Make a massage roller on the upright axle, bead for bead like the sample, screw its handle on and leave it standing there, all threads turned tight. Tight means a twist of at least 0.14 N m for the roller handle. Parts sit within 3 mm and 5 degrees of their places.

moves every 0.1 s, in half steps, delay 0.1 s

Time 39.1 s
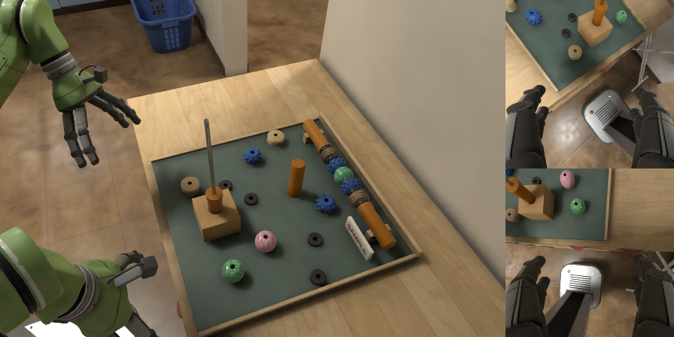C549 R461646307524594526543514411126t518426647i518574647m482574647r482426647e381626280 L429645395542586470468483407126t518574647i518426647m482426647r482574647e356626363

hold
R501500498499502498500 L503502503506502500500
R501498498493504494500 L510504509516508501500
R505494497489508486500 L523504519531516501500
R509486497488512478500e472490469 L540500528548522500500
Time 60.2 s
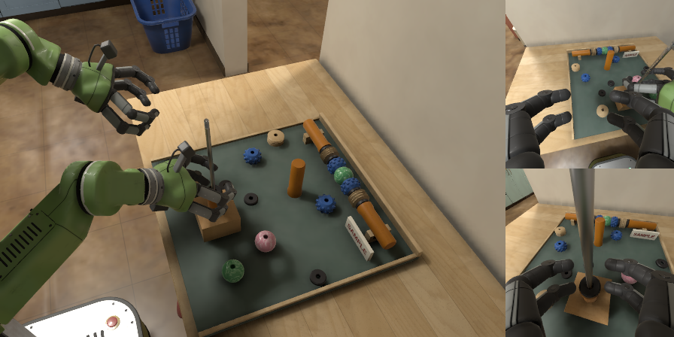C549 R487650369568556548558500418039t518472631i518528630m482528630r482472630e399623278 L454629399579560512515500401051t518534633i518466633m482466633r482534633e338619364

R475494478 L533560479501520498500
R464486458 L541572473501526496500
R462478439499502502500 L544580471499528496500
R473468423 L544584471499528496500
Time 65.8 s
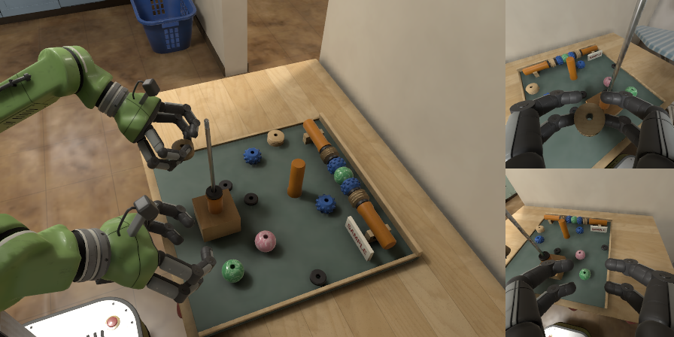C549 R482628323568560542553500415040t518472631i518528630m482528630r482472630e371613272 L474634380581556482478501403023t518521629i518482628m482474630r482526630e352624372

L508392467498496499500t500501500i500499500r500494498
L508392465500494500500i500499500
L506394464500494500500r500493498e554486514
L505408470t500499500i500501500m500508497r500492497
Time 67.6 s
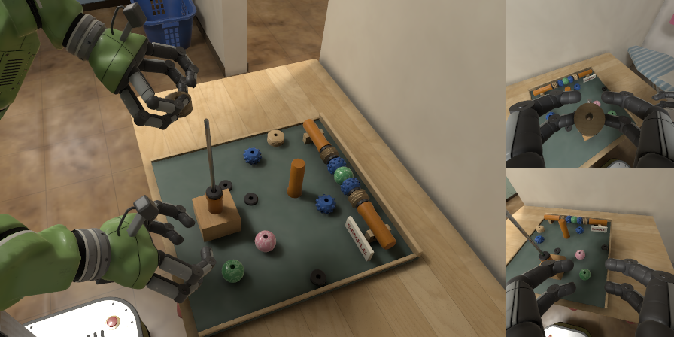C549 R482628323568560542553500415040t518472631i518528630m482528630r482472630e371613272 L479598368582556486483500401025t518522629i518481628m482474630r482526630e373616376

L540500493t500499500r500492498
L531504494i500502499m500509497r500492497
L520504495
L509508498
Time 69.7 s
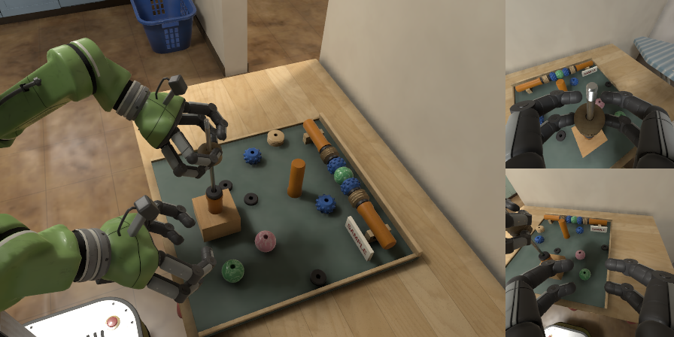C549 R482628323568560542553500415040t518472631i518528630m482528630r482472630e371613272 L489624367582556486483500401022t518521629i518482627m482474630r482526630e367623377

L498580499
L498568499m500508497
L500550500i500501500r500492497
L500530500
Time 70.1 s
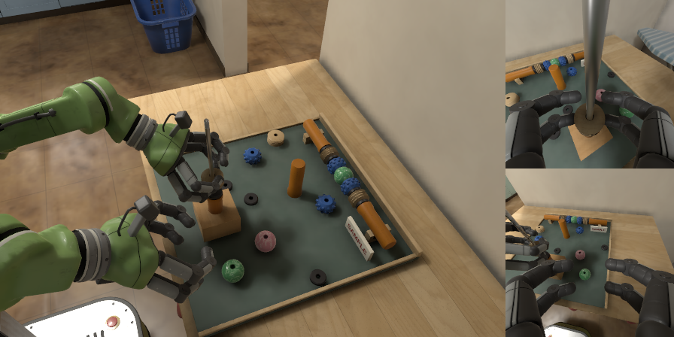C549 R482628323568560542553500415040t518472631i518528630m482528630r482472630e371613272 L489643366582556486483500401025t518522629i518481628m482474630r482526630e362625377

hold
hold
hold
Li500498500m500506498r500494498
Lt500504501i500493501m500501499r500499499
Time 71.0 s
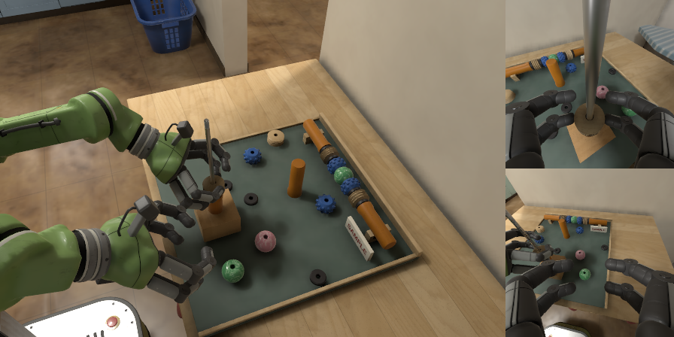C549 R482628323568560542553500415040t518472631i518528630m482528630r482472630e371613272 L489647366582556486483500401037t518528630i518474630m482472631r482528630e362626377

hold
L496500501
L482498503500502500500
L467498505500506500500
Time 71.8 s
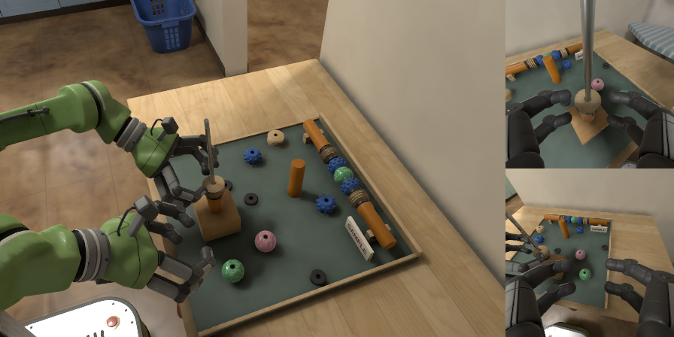C549 R482628323568560542553500415040t518472631i518528630m482528630r482472630e371613272 L482646367580556479475500403049t518533631i518468631m482467632r482533631e356625376

L498498499498540499500
L504498501500540500500
L507496504500540500500e559508511
L510494507500540500500e566506517
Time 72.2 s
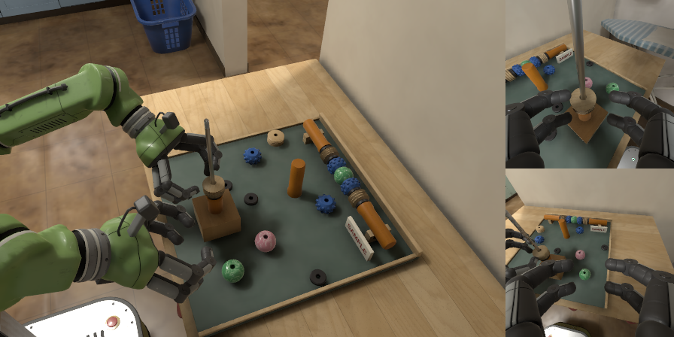C549 R482628323568560542553500415040t518472631i518528630m482528630r482472630e371613272 L480646366570556456447500416049t518533631i518468631m482467632r482533631e362625375

L513490514500540500500e572500523
L515486519500538500500e576490531
L516486530499538502500e581486536
L517488541499536502500e579482542
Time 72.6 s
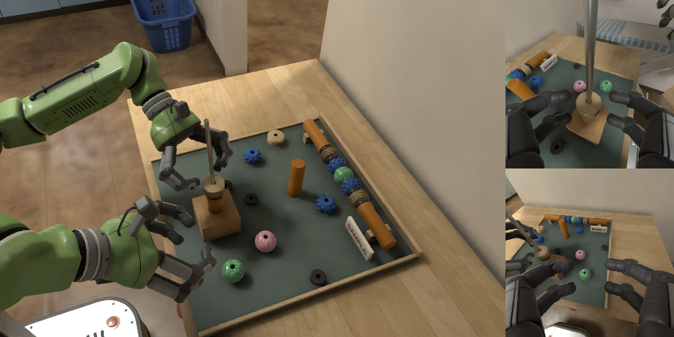C549 R482628323568560542553500415040t518472631i518528630m482528630r482472630e371613272 L483644369556555438426501433049t518533631i518468631m482467632r482533631e376626379

L518498553500528500500e571482544
L519518558502518501500e559484540
L519548556502506501500e537496530
L519576547500494500500
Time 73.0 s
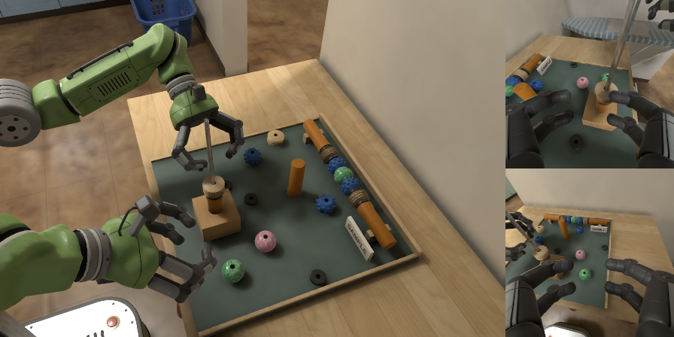C549 R482628324568560542553500415040t518472631i518528630m482528630r482472630e371613272 L486645378544555430415500447049t518533631i518468631m482467632r482533631e390622388

L515588536500488500500
L510586524502486501500
L505568512502488501500
L501550504
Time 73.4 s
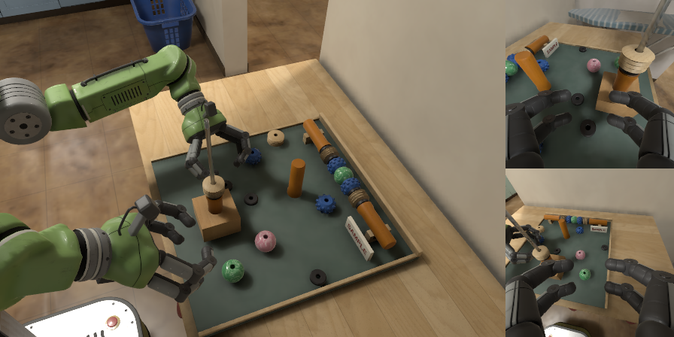C549 R482628324568560542553500415040t518472631i518528630m482528630r482472630e371613272 L490663387548555432418500442049t518533631i518468631m482467632r482533631e393624391

L499530502
L498518499
L498508499
hold
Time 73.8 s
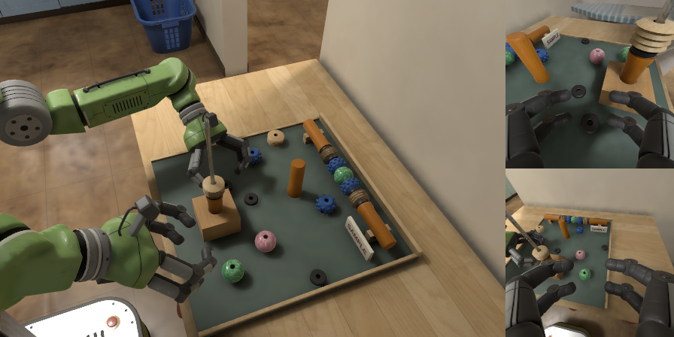C549 R482628324568560542553500415040t518472631i518528630m482528630r482472630e371614272 L490669387549556433420500441049t518533631i518468631m482467632r482533631e393625391

hold
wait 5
Re497488497 L499506498t500495499i500504499m500505499r500495500e498488499
L497514497500498500500t500496499i500507498m500507498r500493498
L496520499t500499500i500502500m500502499r500498500
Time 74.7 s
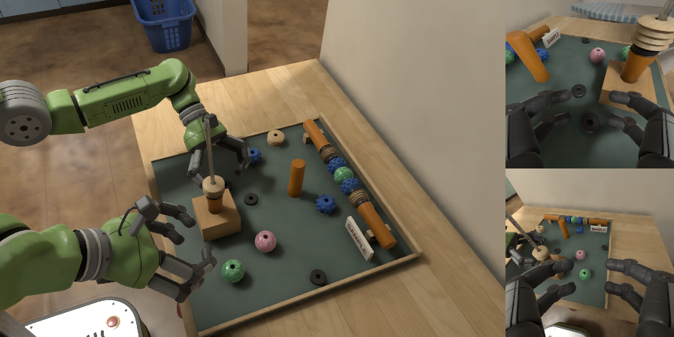C549 R482628324568560542553500415040t518472631i518528630m482528630r482472630e371613272 L490669387550556433420500440049t518532631i518468631m482467632r482533631e393624391

L496522499t500497499i500503499m500504499r500497499
L500516500t500499500i500500501m500500501r500500501
L499516498m500501500
L498510499
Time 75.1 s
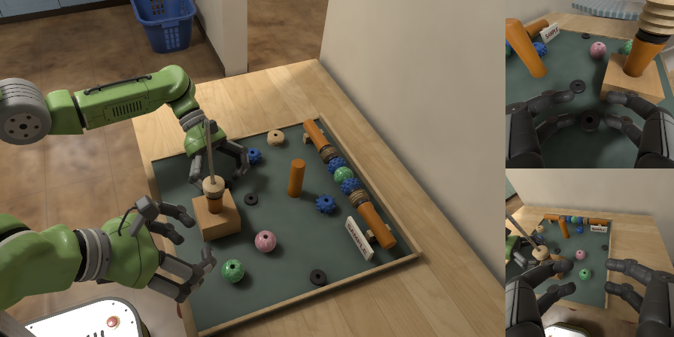C549 R482628324568560542553500415040t518472631i518528630m482528630r482472630e370612272 L490673387550556434420500440040t518528630i518472630m482472630r482528630e393624391

L498504499
hold
hold
Lt500498500i500503500m500503500r500497500
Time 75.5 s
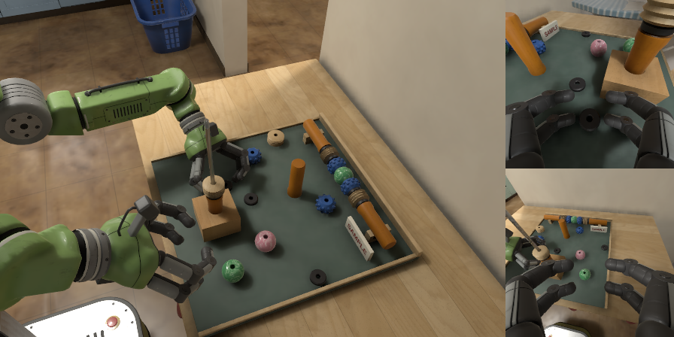C549 R482628323568560542553500415040t518472631i518528630m482528630r482472630e370612272 L490675387550556434420500440040t518528631i518472631m482472630r482528631e393624391

Lt500492500i500505500m500505500r500491500
Lt500490500i500505500r500490500
Lt500497500i500505500m500505500r500494500
Lt500499500i500505500m500505500r500494499
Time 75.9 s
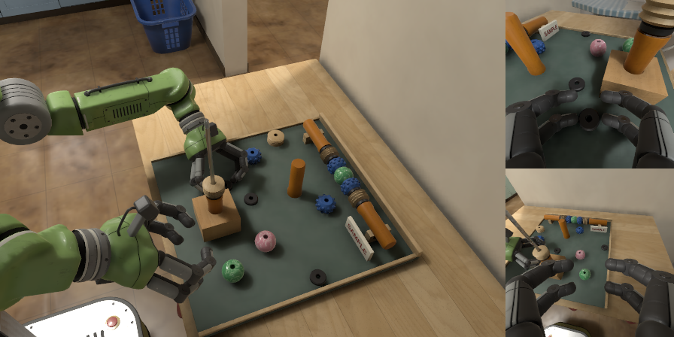C549 R482628323568560542553500415040t518472631i518528630m482528630r482472630e370612272 L490675387550556434420500440027t518520631i518476631m482476630r482524631e393624391

Li500505500m500505500r500495499
Lt500499500m500499500r500499500
Lt500497500m500499500
Lt500500499i500503498m500504498r500495498
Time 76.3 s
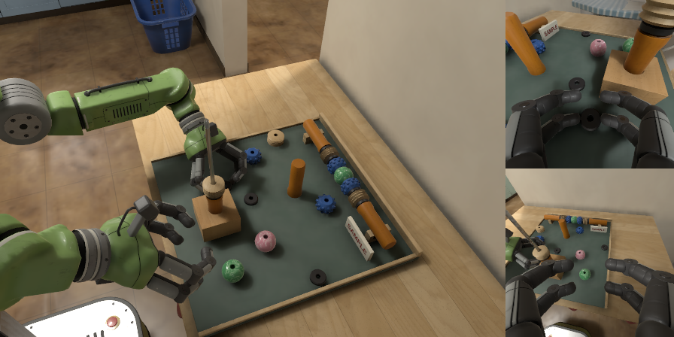C549 R482628323568560542553500415040t518472631i518528630m482528630r482472630e370612272 L490675387550556434420500440023t518520631i518481631m482479631r482524631e393624391

Li500503498m500506498r500494498
Lt500500499i500504498m500507498r500493498
Lr500493498
hold
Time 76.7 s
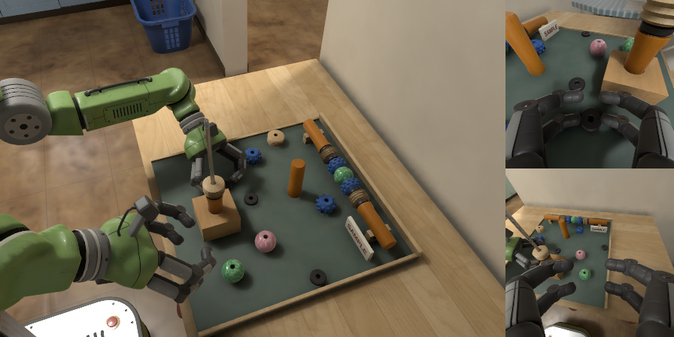C549 R482628323568560542553500415040t518472631i518528630m482528630r482472630e370612272 L490675387550556434420500440019t518520630i518485629m482481630r482524631e393624391

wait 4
L500498500
L500488500
L501472498
L501448496
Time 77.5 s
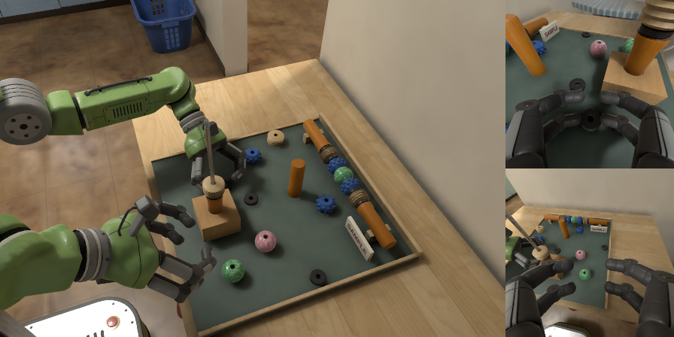C549 R482628324568560542553500415040t518472631i518528630m482528630r482472630e370612272 L490674387550556434420500440017t518519630i518486629m482481630r482523631e393624391

L502428492
L506408487501500498500
L509396484
L511388484
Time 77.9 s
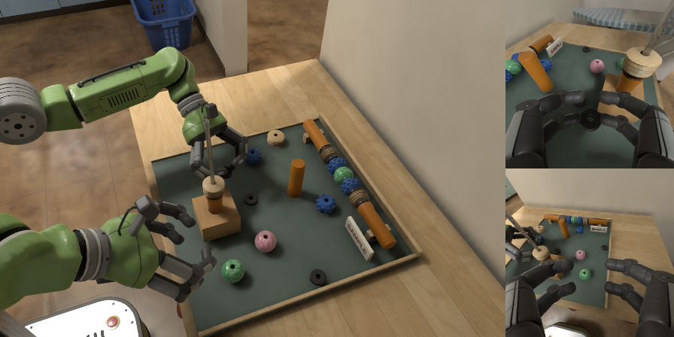C549 R482628324568560542553500415040t518472631i518528630m482528630r482472630e370612272 L491658385551556434421501439017t518519630i518486629m482481630r482523631e392623389

L511386484500500500500
L511386484
L508388486
L505386489498498499500
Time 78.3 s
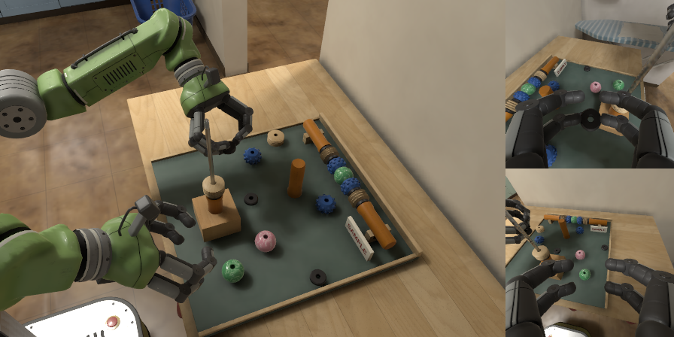C549 R482628324568560542553500415040t518472631i518528630m482528630r482472630e370612272 L494635382551556435421501439017t518519630i518486629m482481630r482523631e394618389

L501386488498496499500
L490388485500490500500e508478500
L478392477500484500500e494486492
L458410465498476499500
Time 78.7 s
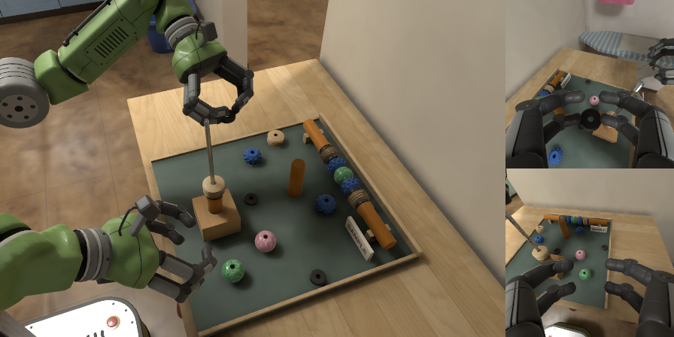C549 R483628324568560542553500415040t518472631i518528630m482528630r482472630e370612272 L493613380554556438424501435017t518519630i518486629m482481630r482523631e397612390

L446428455498472499500
L444456456500472500500
L452472463500476500500
L468488474498484499500
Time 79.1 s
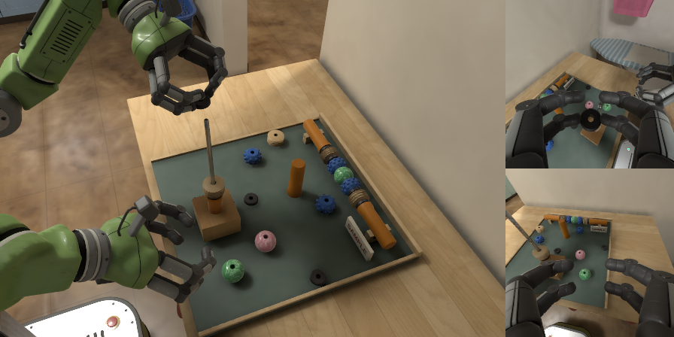C549 R482628323568560542553500415040t518472631i518528630m482528630r482472630e370612272 L485600373564556448437501423017t518519630i518486629m482481630r482523631e388613384

L479494486498490499500
hold
L496498499
L499500498500500500500
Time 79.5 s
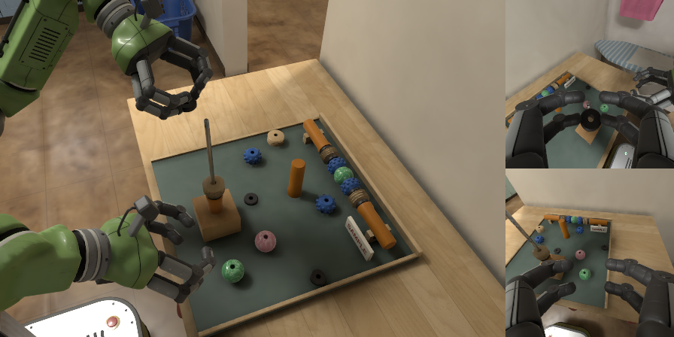C549 R482628323568560542553500415040t518472631i518528630m482528630r482472630e370612272 L480598369569555453444501417017t518519630i518486629m482481630r482523631e382614381

L499500498
hold
hold
hold
hold
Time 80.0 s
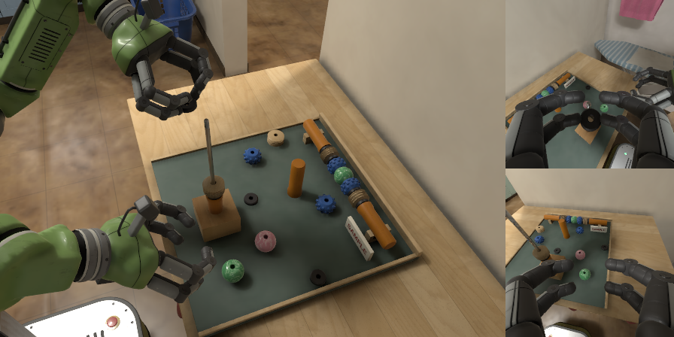C549 R482628323568560542553500415040t518472631i518528630m482528630r482472630e370612272 L480599369569556453444500417017t518519630i518486629m482481630r482523631e382614381

L499502502
hold
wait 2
L506498495
L511498491
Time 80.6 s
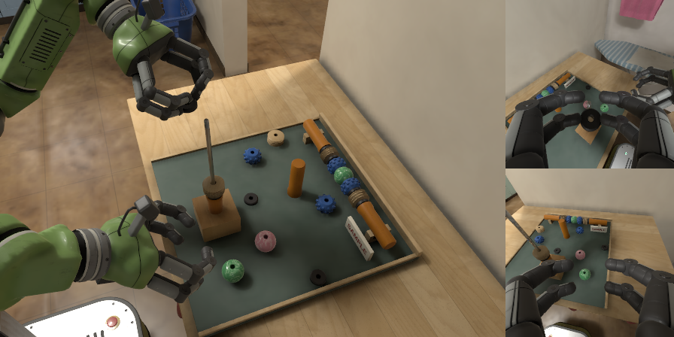C549 R482628324568560542553500415040t518472631i518528630m482528630r482472630e370612272 L480599369569556453444500417017t518519630i518486629m482481630r482523631e382614381

L518500489
L522500488
L525500486
L520500487
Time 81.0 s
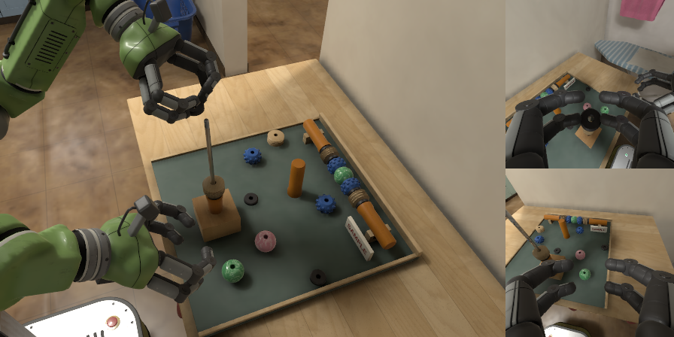C549 R482628323568560542553500415040t518472631i518528630m482528630r482472630e370612272 L484599367569556453444500417017t518519630i518486629m482481630r482523631e384614381

L513502491
L507506496500500500500
L502510499
L498514499
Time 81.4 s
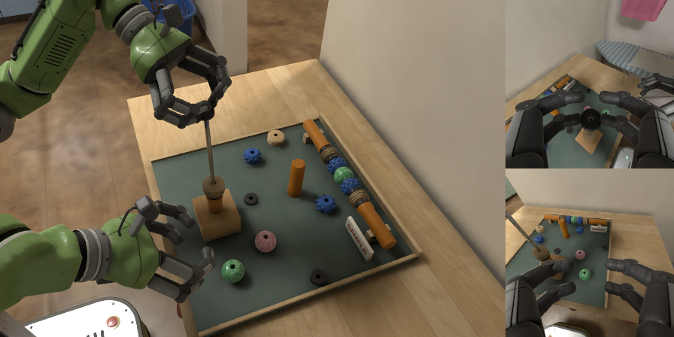C549 R482628323568560542553500415040t518472631i518528630m482528630r482472630e370612272 L488600365569556453444500417017t518519630i518486629m482481630r482523631e387614381

L498516499
L498516499
L498510499
hold
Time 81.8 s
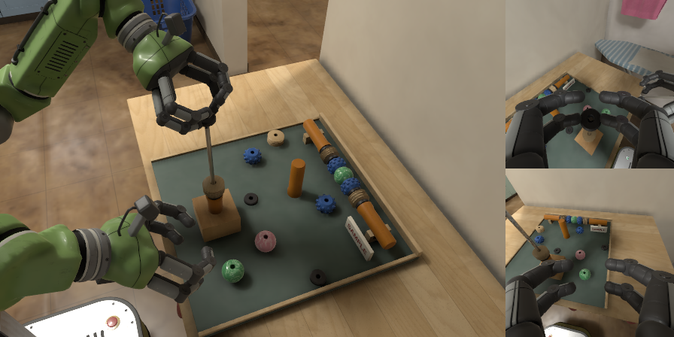C549 R482628324568560542553500415040t518472631i518528630m482528630r482472630e370612272 L488603365569556453444500417017t518519630i518486629m482481630r482523631e385615381

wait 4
L498498499
hold
hold
L498498499
hold
L498502499
L498524499
L498552499
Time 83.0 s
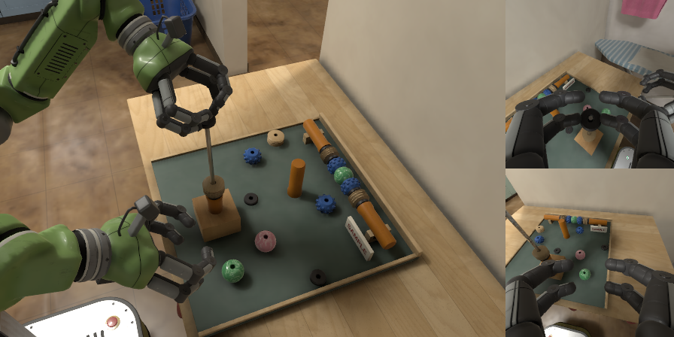C549 R482628323568560542553500415040t518472631i518528630m482528630r482472630e370612272 L488604365569556453444500417017t518519630i518486629m482481630r482523631e385615380

L498576499
L498586501
L498592501
L498592499
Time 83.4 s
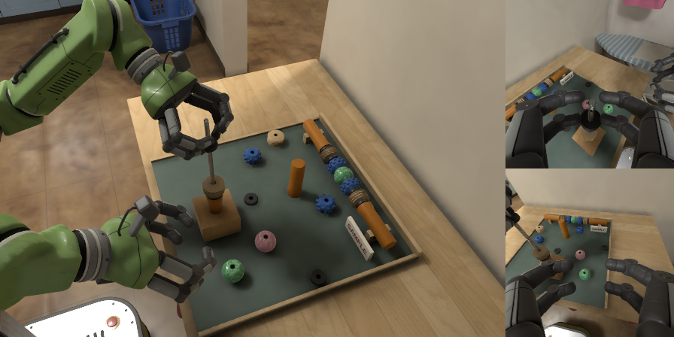C549 R482628323568560542553500415040t518472631i518528630m482528630r482472630e370612272 L488619365569556453443500418017t518519630i518486629m482481630r482523631e379619379

L498590499
L498582499
L498564499
L498544499
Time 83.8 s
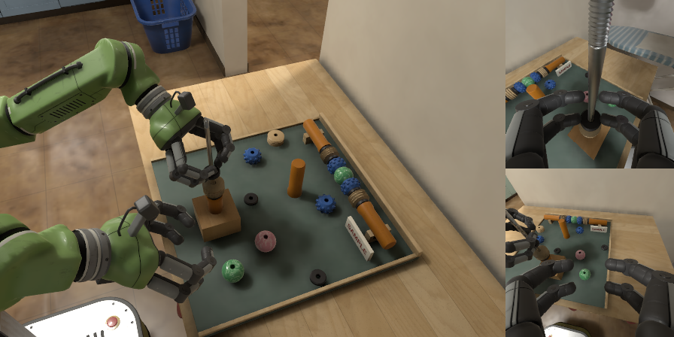C549 R482628323568560542553500415040t518472631i518528630m482528630r482472630e370612272 L488635365569556453443500418017t518519630i518486629m482481630r482523631e373623378

L498522499
hold
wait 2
Lt500501500i500498501m500503499r500495498
Lt500507503i500491504m500495502r500502501
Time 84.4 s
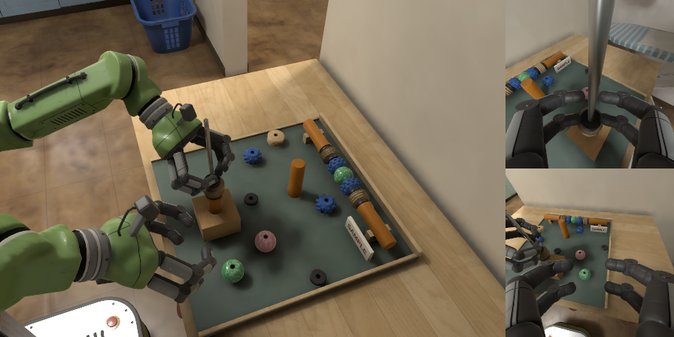C549 R482628323568560542553500415040t518472631i518528630m482528630r482472630e370612272 L488641365569556453444500417017t518519630i518486629m482481630r482523631e372624377

Lt500513505i500482507m500487505r500510505
Lt500515506i500480506m500485505r500513505
Lm500487503
Lt500505501m500493501
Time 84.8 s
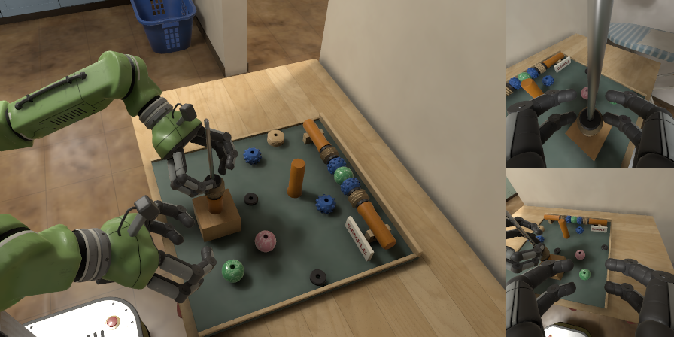C549 R482628323568560542553500415040t518472631i518528630m482528630r482472630e370612272 L488641365569556453444500417043t518531634i518471635m482471635r482530635e372624377

Lt500502500
L498500501
L487498509
L475498522500498500500
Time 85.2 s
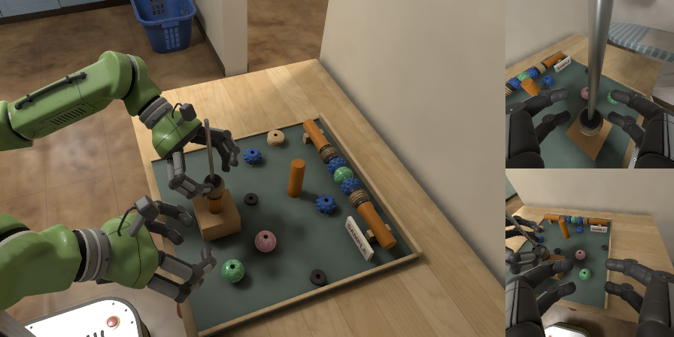C549 R482628323568560542553500415040t518472631i518528630m482528630r482472630e370612272 L487641365569556453444500417056t518536636i518464636m482464636r482536636e372624377

L463496541500492500500
L462496558500484500500
Re500498500 L476500566500476500500e474506490
L495504567500470500500
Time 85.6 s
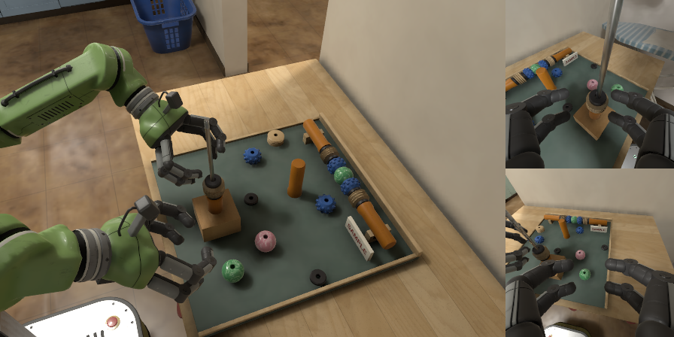C549 R482628324568560542553500415040t518472631i518528630m482528630r482472630e370612272 L481641375572556459450500413056t518536636i518464636m482464636r482536636e366624376

L511512562500466500500
L521516556500464500500
L531524551502462501500
L537526551502462501500
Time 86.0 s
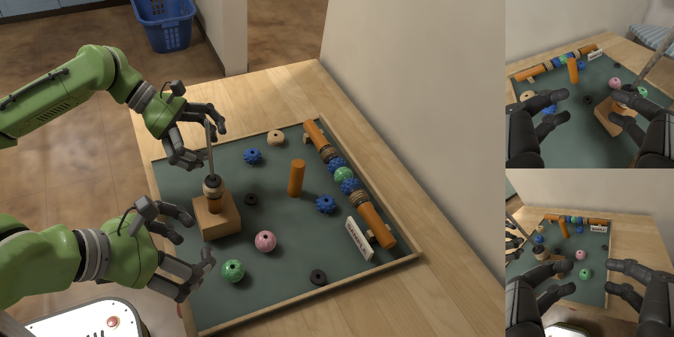C549 R482628323568560542553500415040t518472631i518528630m482528630r482472630e370612272 L484644388580556476472500404056t518536636i518464636m482464636r482536636e364625375

L549534554500462500500
L558540559501464498500
L565544563502468499500
L565546563502472501500
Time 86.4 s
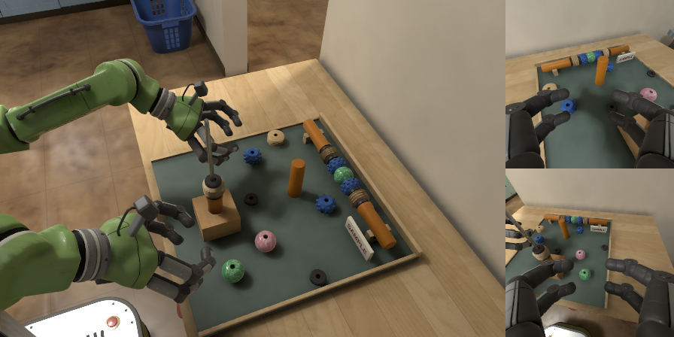C549 R482628323568560542553500415040t518472631i518528630m482528630r482472630e370612272 L494651400583556497496500400056t518536636i518464636m482464636r482536636e369626377

L559546555500478500500
L548546543500484500500
L531540530502490501500
L516530515
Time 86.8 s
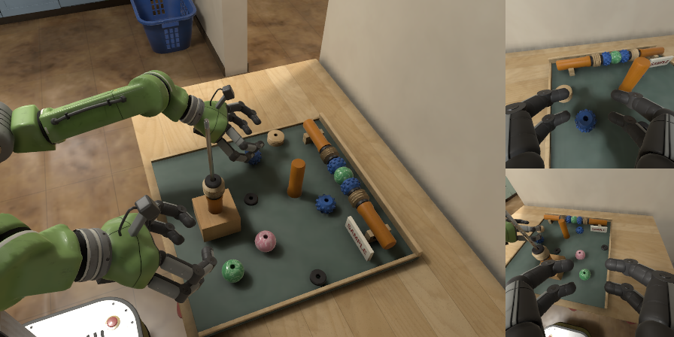C549 R483628324568560542553500415040t518472631i518528630m482528630r482472630e370612272 L505660411582556508510500401056t518536636i518464636m482464636r482536636e380627380

L505520506501498498500
L501512502
hold
hold
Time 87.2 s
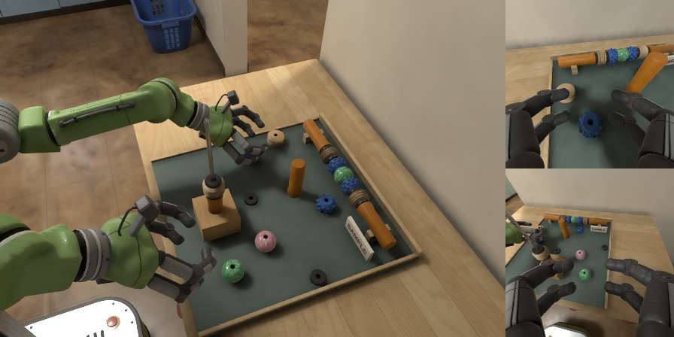C549 R482628324568560542553500415040t518472631i518528630m482528630r482472630e370612272 L507665413583556510511500401056t518536636i518464636m482464636r482536636e382627381

L499500498
hold
L498502499
L498510499
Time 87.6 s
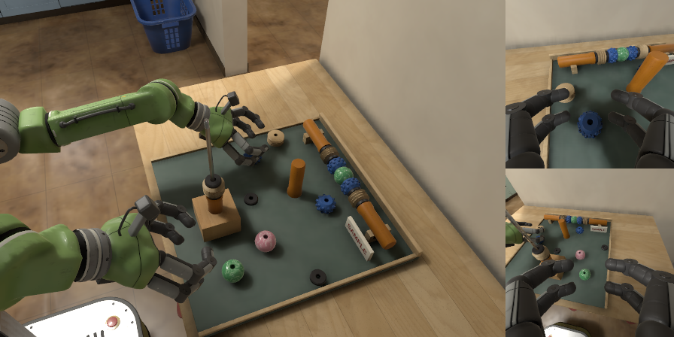C549 R482628324568560542553500415040t518472631i518528630m482528630r482472630e370612272 L507665412583556510511500401056t518536636i518464636m482464636r482536636e382627381

L498522499
L499532498
L501534498
L500528500
